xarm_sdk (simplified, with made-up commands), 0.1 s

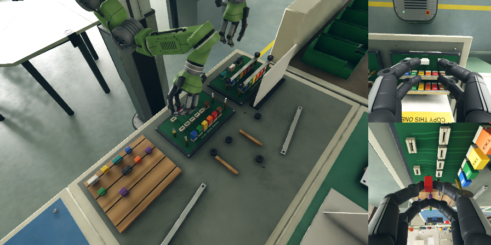R 465 -233 949, 0 -54 -84, 100 0 0, 9, tips 18 -14 146, 18 11 146, -18 5 144, -18 -6 144. L 408 150 1013, 0 0 -100, 0 100 0, 32, tips 18 24 147, 18 -24 147, -18 -24 147, -18 24 147. Base. Camera 799 -498 1492, -43 37 -82, 72 69 -7
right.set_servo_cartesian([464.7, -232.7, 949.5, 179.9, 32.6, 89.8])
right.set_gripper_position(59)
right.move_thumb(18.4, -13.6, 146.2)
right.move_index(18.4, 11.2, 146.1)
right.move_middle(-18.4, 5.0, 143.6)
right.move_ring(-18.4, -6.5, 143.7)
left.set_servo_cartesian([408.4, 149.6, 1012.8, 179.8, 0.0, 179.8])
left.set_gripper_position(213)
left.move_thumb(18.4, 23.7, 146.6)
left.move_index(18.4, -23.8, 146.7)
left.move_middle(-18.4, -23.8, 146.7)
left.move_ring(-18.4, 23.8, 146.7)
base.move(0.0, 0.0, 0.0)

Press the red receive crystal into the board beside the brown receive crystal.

right.set_servo_cartesian([481.7, -177.2, 948.7, 179.9, 32.1, 89.8])
right.set_gripper_position(0)
right.move_thumb(18.4, -6.6, 143.2)
right.move_index(17.4, 1.2, 142.1)
right.move_middle(-18.4, 1.0, 141.6)
right.move_ring(-18.4, -2.5, 141.7)
left.set_servo_cartesian([408.2, 149.9, 1012.8, 179.8, 0.0, 179.8])
left.set_gripper_position(208)
left.move_thumb(18.4, 24.4, 146.1)
left.move_index(18.4, -23.7, 146.2)
left.move_middle(-18.4, -23.7, 146.2)
left.move_ring(-18.4, 23.7, 146.2)
base.move(0.1, 0.0, 0.0)
